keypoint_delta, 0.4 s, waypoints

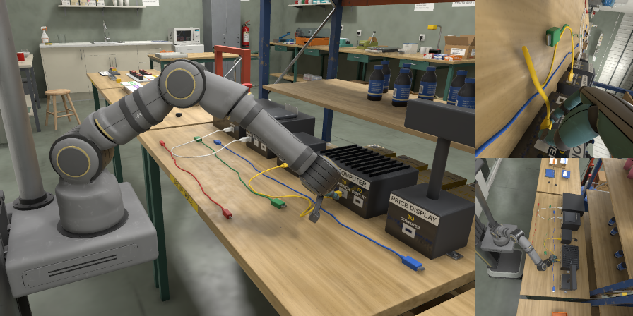R 232 404 829, 69 60 40, -48 -3 88, 3, tips 14 26 105, 14 47 106, 5 38 52. Base. Camera 444, 0 35 94, 100 0 0

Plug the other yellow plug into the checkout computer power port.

R508499503496501505501501497t501514496i501487495 B500499500
